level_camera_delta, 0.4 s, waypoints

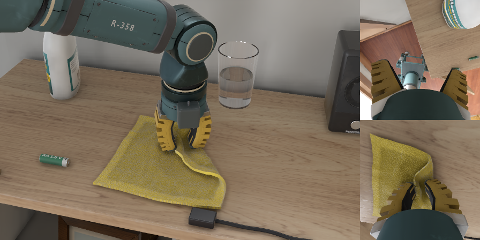R 6 470 658, -2 99 10, 99 0 15, 22. L -398 292 836, 0 100 0, 74 0 -67, 87. Camera 1292, 0 55 84, 100 -1 0

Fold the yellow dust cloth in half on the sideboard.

R510499502500500499485 L500500500500500500501
